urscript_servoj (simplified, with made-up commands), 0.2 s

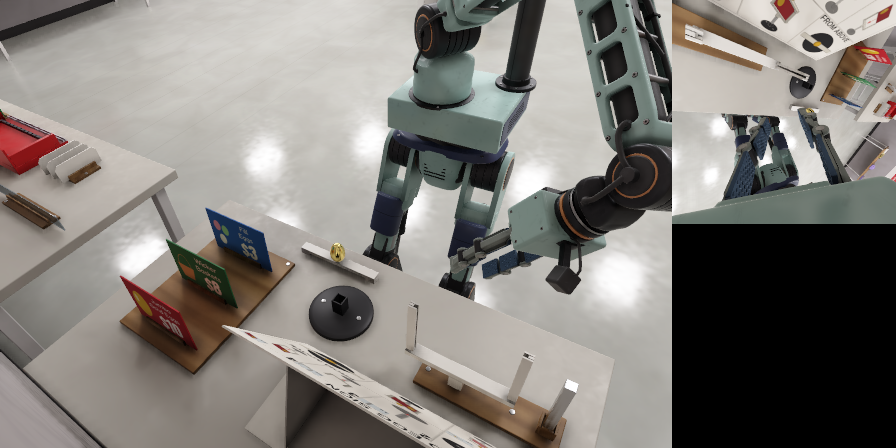R joints -52 49 -15 77 -13 80 10, 454 250 989, -5 -56 -82, 58 -69 44, 50. Torso joints 404. Base. Camera 931 354 1513, -58 -46 -68, -55 83 -8
servoj([-0.9100, 0.8577, -0.2604, 1.3400, -0.2234, 1.4027, 0.1736])
rq_move(162)
set_torso([0.404])
set_base([0.000, 0.000, 0.0000])

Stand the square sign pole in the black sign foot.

servoj([-0.9178, 0.8259, -0.2627, 1.3540, -0.1740, 1.3147, 0.2734])
